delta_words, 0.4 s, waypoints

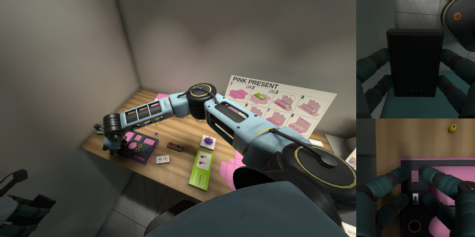R -304 521 282, -40 90 16, 36 0 93, 13, tips 19 -15 131, 19 14 131, -19 16 131, -19 -16 131. L -422 437 15, 0 100 0, 96 0 -30, 51, tips 19 33 130, 19 -34 131, -19 -35 131, -19 33 131. Base. Head -29 49. Camera 565, 0 75 66, 100 0 0

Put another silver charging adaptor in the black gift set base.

R right 68 up 24 away 37 tipaway 1 cw 12 tipleft 1 close 1t500500500i500499500m500499500r500501500 L up 1 cw 1 close 15t500474493i500541484m500541484r500461484 B500500500
